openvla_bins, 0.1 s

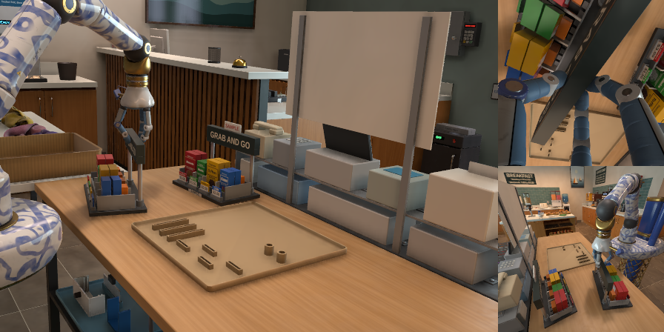R -314 -78 1455, -5 96 27, 94 -5 35, 17, tips 0 -26 146, 9 7 147, -9 6 146. Base. Camera 491, 5 -97 -25

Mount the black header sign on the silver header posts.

128 128 128 128 128 128 4 128 128 128 128 128 128 128 128 128 128 128 128
